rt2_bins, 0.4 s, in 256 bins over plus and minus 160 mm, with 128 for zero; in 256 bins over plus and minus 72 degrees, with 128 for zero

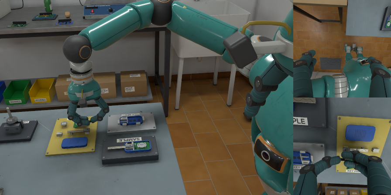R 589 -216 35, 0 0 -100, 99 12 0, 3, tips 0 -12 130, 12 6 130, -12 11 132. L 301 219 310, 0 0 -100, 0 -100 0, 126, tips 0 75 145, 12 -74 147, -12 -74 147. Base. Camera 467 421 507, -7 -85 -53, -100 9 -2

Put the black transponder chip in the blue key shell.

0 65 110 127 128 126 125 255 128 128 128 128 128 128 128 128 128 128 128 128 128 128 128 0 128 128 128 128 128 128 128 128 128 128 128 128
